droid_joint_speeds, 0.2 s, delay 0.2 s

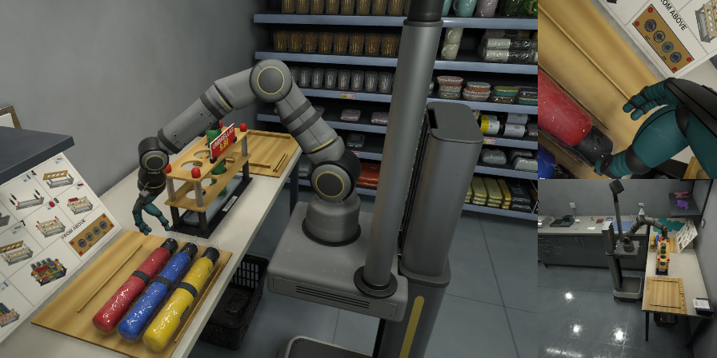R joints 6 30 29 99 -29 43 39, 489 139 947, -37 0 -93, 93 -2 -37, 59, tips 13 4 105, 17 75 105, 3 75 105. Torso joints 582. Base. Camera -23 746 1524, 27 -82 -51, -95 -31 -2

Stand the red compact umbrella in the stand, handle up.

[0.00, 0.00, 0.00, 0.00, 0.00, 0.00, 0.00, 0.26, 0.000, 0.000, 0.000, 0.000, 0.000, 0.000, 0.000, 0.000, 0.000, 0.000, 0.000, 0.000, 0.00]
